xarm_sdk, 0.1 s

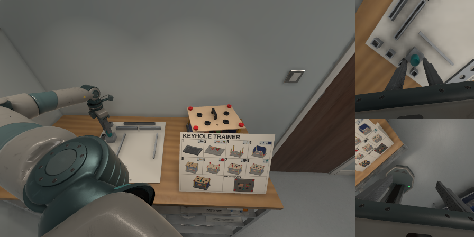R 467 -233 502, 0 0 -100, 0 -100 0, 128. L 194 803 106, -1 0 -100, 13 -99 0, 47. Base. Head 47 41. Camera 110 64 721, 51 56 -66, 74 -68 0
right.set_servo_cartesian([466.6, -232.9, 502.0, -179.9, 0.1, 0.0])
right.set_gripper_position(850)
left.set_servo_cartesian([194.4, 802.7, 106.2, 179.9, 0.4, 7.6])
left.set_gripper_position(310)
base.move(0.0, 0.0, 0.0)
head.move(47.4, 41.0)

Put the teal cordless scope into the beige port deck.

right.set_servo_cartesian([466.5, -232.8, 502.1, -179.8, 0.1, 0.0])
left.set_servo_cartesian([194.1, 802.2, 88.7, 180.0, 0.4, 7.6])
